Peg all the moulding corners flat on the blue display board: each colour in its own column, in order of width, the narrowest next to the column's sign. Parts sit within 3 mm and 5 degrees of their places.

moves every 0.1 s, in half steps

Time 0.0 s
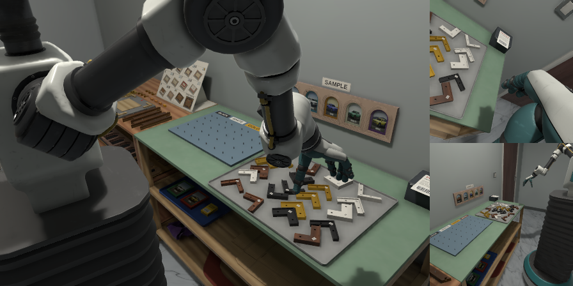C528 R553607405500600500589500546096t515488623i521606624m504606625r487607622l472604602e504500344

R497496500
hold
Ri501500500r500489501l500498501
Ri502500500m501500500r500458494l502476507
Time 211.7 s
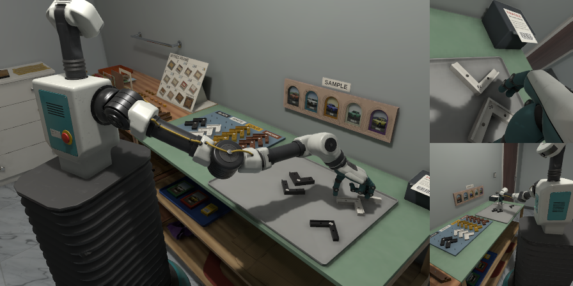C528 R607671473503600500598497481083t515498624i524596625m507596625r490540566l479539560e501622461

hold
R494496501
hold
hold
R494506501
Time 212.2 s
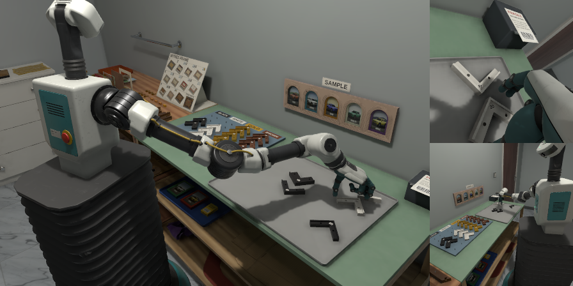C528 R607671473503600500598497481083t515498624i524596625m507596625r490540566l479539560e501622461

R492516501
R492522501
R493520500
R496518499
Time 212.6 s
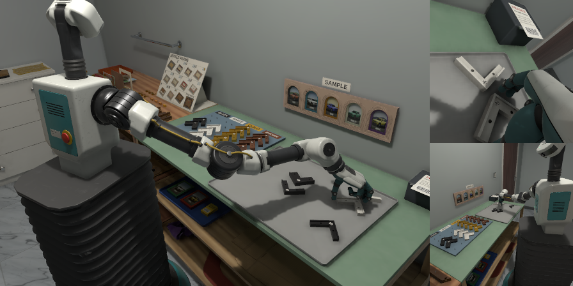C528 R606676473503600500598497481083t515498624i524596625m507596625r490540566l479539560e500624463

R496514499t500505500i500495500m500495500
R496508499
R496504499t500505500i500495500m500495500
R496498499t500504500i500495500m500495500
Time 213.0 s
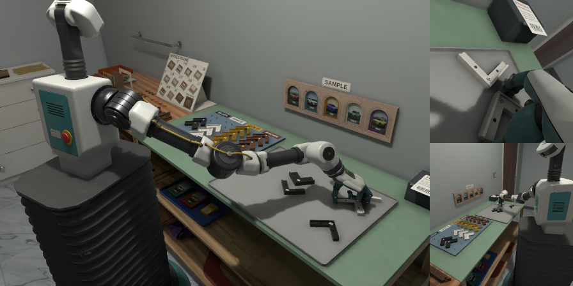C528 R607679473503600500598497481074t515502624i524591625m507591625r490540566l479539560e500625465

Rt499500500i500495500m500495500
Rt500506500i500498500m500498500
Rt501521499i499492500m500492499r500501498l500500498
Rt502535497i499486500m499487498r500500497
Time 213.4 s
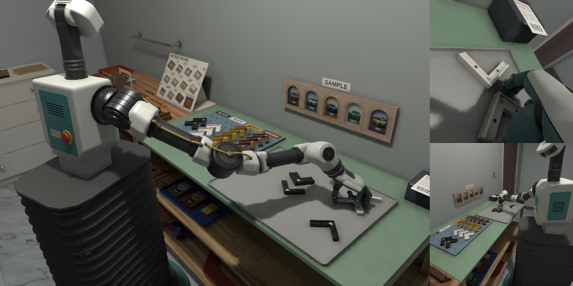C528 R607679473503600500598497481071t515503624i524589625m507589625r490540565l479539559e500625465

Rt502537495i499483499m499484497r500500497l501500497
Rt503538494i499481499m499481497r500500497
Rm500481497r500500497l501501498
Rr500500497l500500498
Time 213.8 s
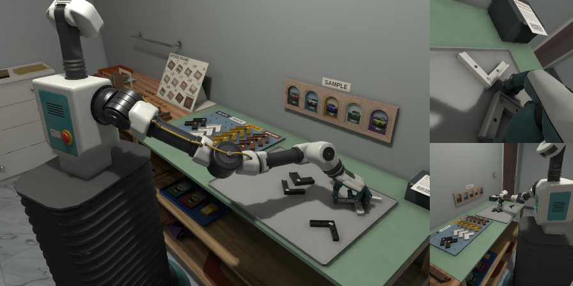C528 R607679473502600500598497481069t515505625i524589625m506589625r490540561l479540556e500625465

R496488499t502537494r500500497l500500498
R496478499
R496458499r500501498l500501498
R493440500
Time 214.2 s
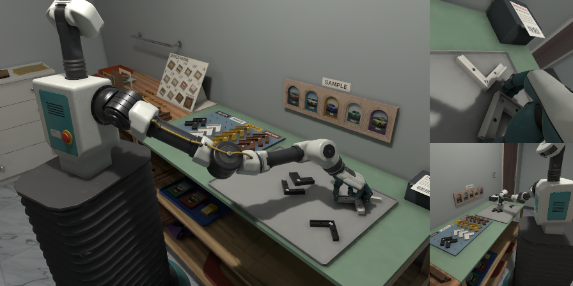C528 R607676473503600500598497482069t515505625i524589625m507589625r490540558l479540553e501624463

R494440498
R494464498r499501499l500501498
hold
hold
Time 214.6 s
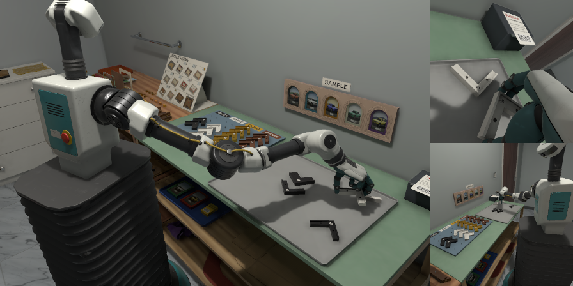C528 R606668473503600500598497481069t515505625i524589625m507589625r490541557l478541551e501621459

Rr500501499
B500500501
B500500509
B501499524
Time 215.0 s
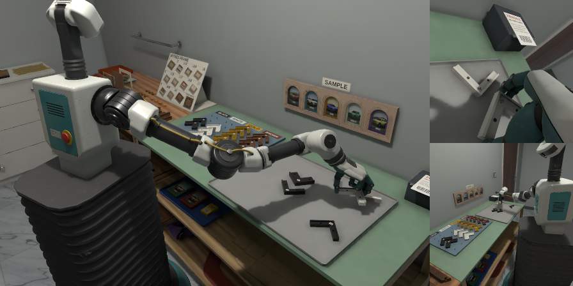C528 R607668475503600500598497482069t515505625i524589625m507589625r490542556l478542551e501621460

B501499541
B502498556
B502498566
B502498570
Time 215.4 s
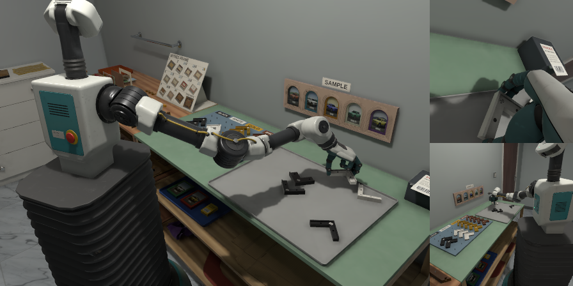C528 R608668507503600500600497497069t515505625i524589625m507589625r490542556l478542551e506621477

B502498569
B502498561
B501499550
B501499535
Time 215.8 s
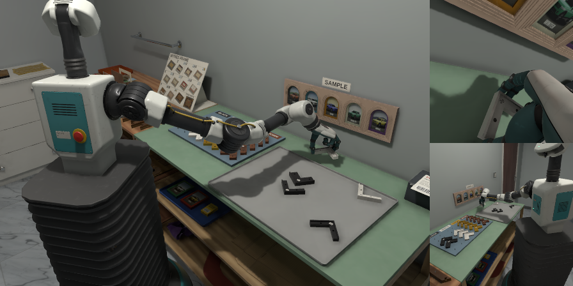C528 R604669547503600500599497515069t515505625i524589625m507589625r490542556l478542551e509621499

R495494496 B501499518
hold
hold
hold
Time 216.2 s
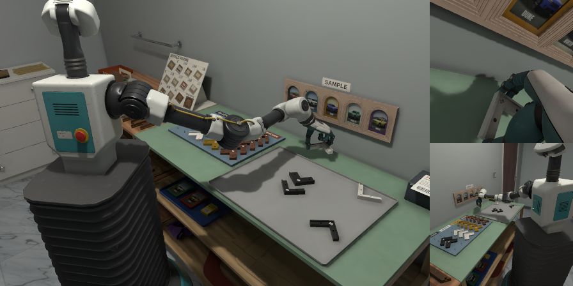C528 R602668554503600501598497518069t515505625i524589625m507589625r490542556l478542551e509621503

hold
hold
hold
R484496518500502500500
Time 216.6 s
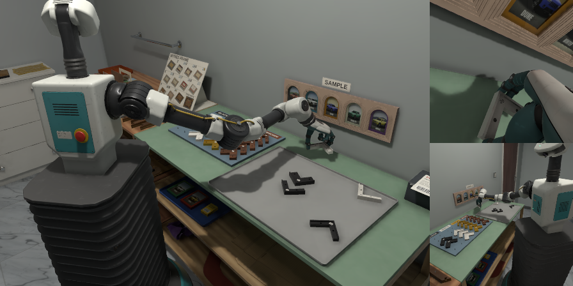C528 R602668554503600501598497518069t515505625i524589625m507589625r490542556l478542551e509621503

R470494542
R452494569500504500500
R442494582500506500500
R436496590500508500500
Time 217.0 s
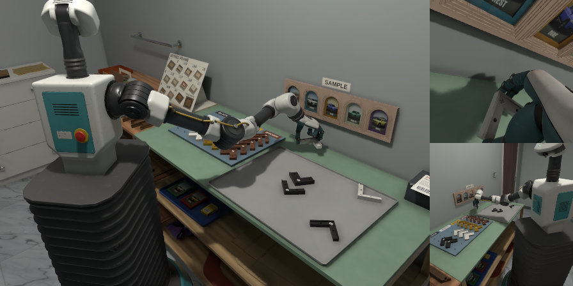C528 R593668569502600501599498514069t515505625i524589625m507589625r490542556l478542551e505626511

R433496590500508500500
R432496589500508500500
R431496583500506500500
R428496581500506500500
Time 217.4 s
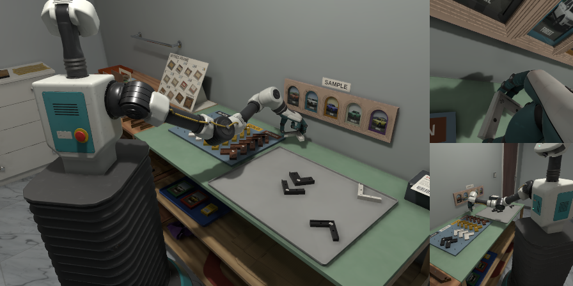C528 R580668587503600500600497509069t515505625i524589625m507589625r490542556l478542551e497631526

R423496577500508500500
R418496574500508500500
R414496573500508500500
R416496569500506500500
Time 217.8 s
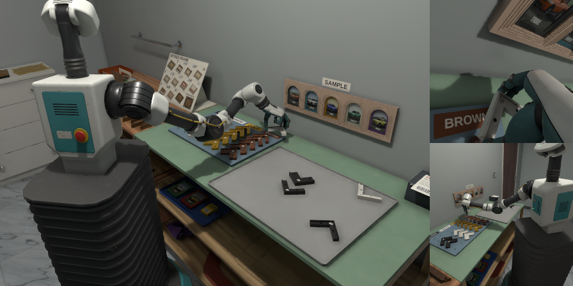C528 R563668603503600500600497503069t515505625i524589625m507589625r490542556l478542551e487634538

R415496568500506500500
R413498564500508500500
R407496565500508500500
R408496561500506500500
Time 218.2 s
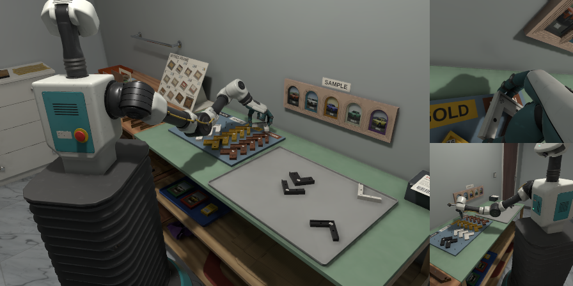C528 R546668617503600500600497498069t515505625i524589625m507589625r490542556l478542551e476634549

R405496561500506500500
R406496557500506500500
R405496555500506500500
R401496553
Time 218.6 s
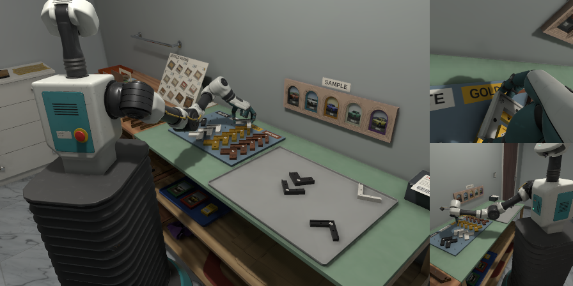C528 R527668629503600500600497494069t515505625i524589625m507589625r490542556l478542551e464632558

R401496550500504500500
R399496546500504500500
R402498543500506500500
R415504535
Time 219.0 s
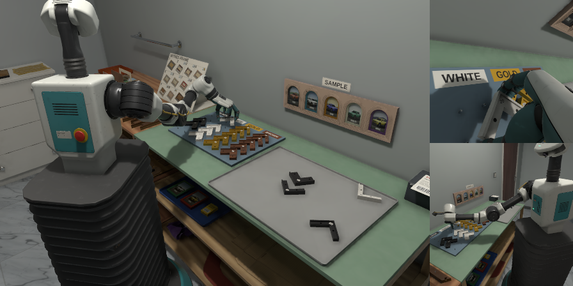C528 R507669638503600500599497491069t515505625i524589625m507589625r490542556l478542551e452629565

R436508524
R464510510
R485508503
R498502499
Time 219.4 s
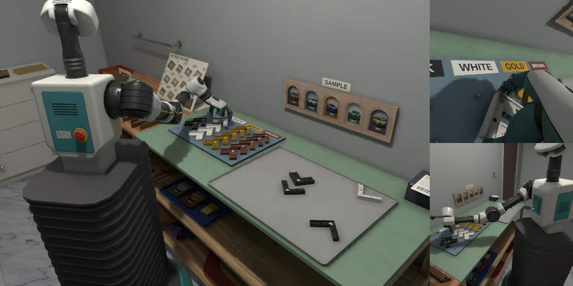C528 R501671641503600500599497490069t515505625i524589625m507589625r490542556l478542551e447627567

hold
hold
R498496499500502500500
hold
hold
